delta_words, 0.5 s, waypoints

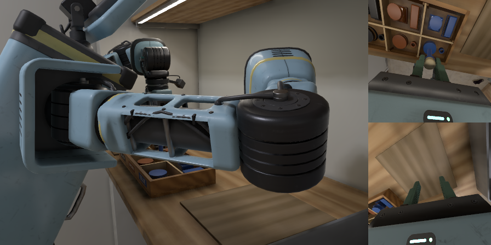R 180 218 606, 0 100 0, 19 0 -98, 48. L -81 184 846, 0 100 0, 42 0 -91, 26. Base. Camera 358, -1 19 98, 100 4 0

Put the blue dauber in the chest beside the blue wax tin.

R right 0 L right 11 down 31 near 58 tipaway 0 close 6 B500500500
